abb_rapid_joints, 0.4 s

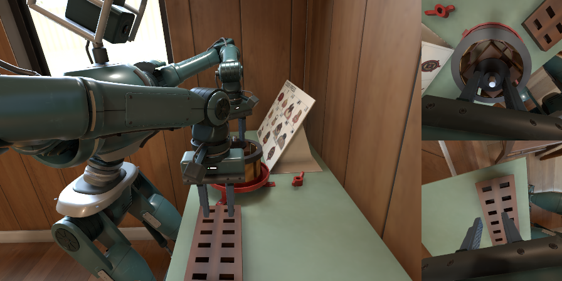R joints 123 54 -123 123 -76 76 -37, 374 -219 168, 0 1 -100, -99 -16 0, 37. L joints 110 40 -104 124 -78 80 30, 354 123 176, 0 -1 -100, -77 -64 1, 42. Torso joints 331. Base. Camera 487 -607 480, -26 89 -38, 97 24 -10
T_ROB_R: MoveAbsJ [123.4,53.8,-122.8,123.2,-76.3,75.5,-37.2], vmax, fine, tool0;
T_ROB_R: g_MoveTo 37.2;
T_ROB_L: MoveAbsJ [110.3,40.4,-104.2,123.8,-77.5,80.4,30.4], vmax, fine, tool0;
T_ROB_L: g_MoveTo 42.5;
Set_torso [330.8];
Set_base [0.0,0.0,0.0];

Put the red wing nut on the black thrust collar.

T_ROB_R: MoveAbsJ [123.3,53.8,-122.8,123.1,-76.4,75.5,-37.2], vmax, fine, tool0;
T_ROB_L: MoveAbsJ [112.3,39.7,-101.9,116.1,-73.4,84.4,15.5], vmax, fine, tool0;
T_ROB_L: g_MoveTo 45.5;
Set_base [-0.2,0.1,0.0];
